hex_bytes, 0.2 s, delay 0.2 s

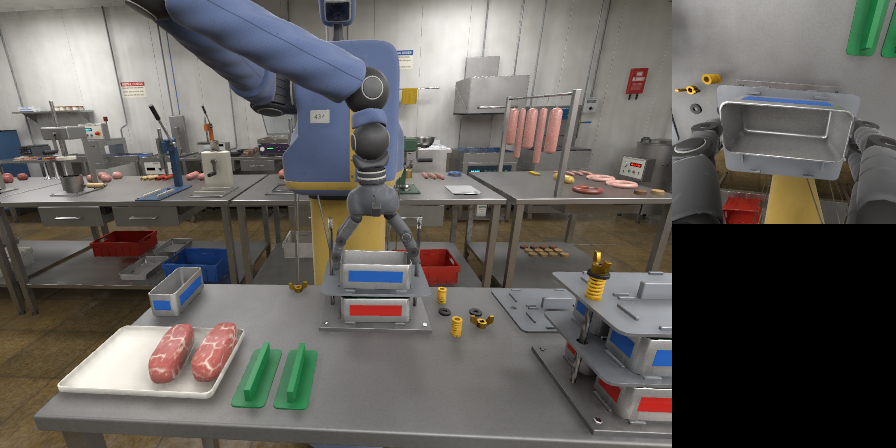R 82 318 711, 5 100 4, -100 5 7, 152, tips 0 -90 177, 15 89 178, -15 89 177. Base. Camera 485, -1 31 95, 100 2 0

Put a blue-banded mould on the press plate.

7F180A83F8098127FB124800800800800800800800800800800800800
